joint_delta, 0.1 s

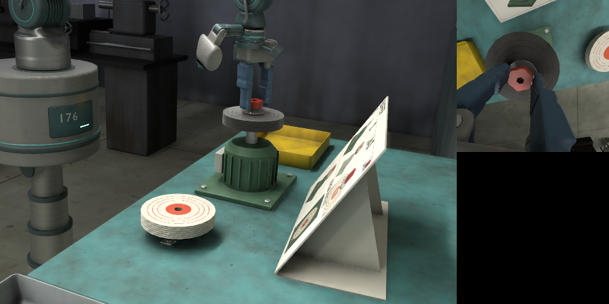R joints -12 47 78 0 55 -153, 677 137 222, 1 0 -100, -25 -97 0, 43. Torso joints 338. Camera 1328 -778 489, -57 75 -33, 78 62 5

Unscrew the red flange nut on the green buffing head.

R500499501499500506514
